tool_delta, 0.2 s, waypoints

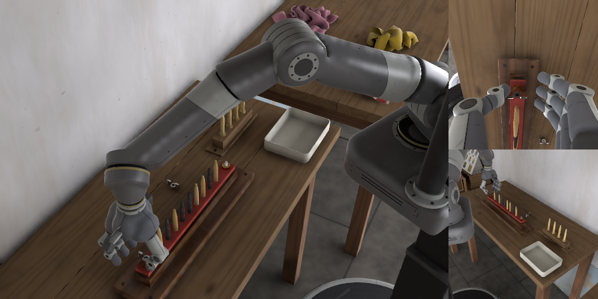R -193 1030 799, -3 100 2, -87 -3 49, 52, tips 0 -38 175, 30 36 178, 0 37 178, -30 36 178. Base. Camera 1965, 1 66 75, 100 -1 0

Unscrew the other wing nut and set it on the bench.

R494491499500500500501t500500500i500500500m500500500r500500500 B500500500
